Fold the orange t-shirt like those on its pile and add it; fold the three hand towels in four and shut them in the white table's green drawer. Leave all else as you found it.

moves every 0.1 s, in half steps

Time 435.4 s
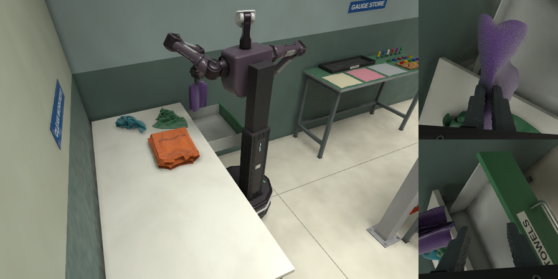C537 R556754742425564516563577486044e659653725 L469719728489596524562526426008e442616655

L500544518503524507500e494542525
L498556519503518505500e486562522
L495566518503512505500e490564525
L493570514504510505500e496558524
L494570511504512505500e495560518
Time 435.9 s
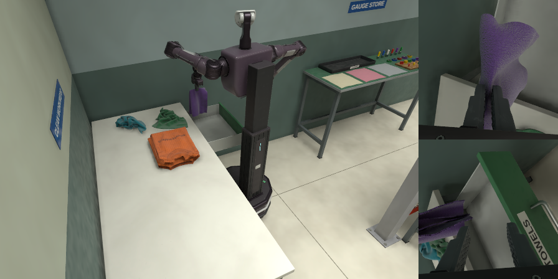C537 R556753742425564516563577486044e659653725 L469733733488595528550530418008e440630661

L497572508504510505500e500556520
L498568505504510505500e506544522
L499554503504508505500e506534517
L499538498504506503500e502528510
L500520496
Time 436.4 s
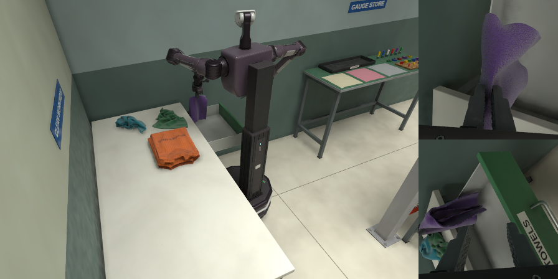C537 R556754742425564516563577486044e659653725 L468752735487594531541534415008e440641665

hold
hold
hold
hold
hold
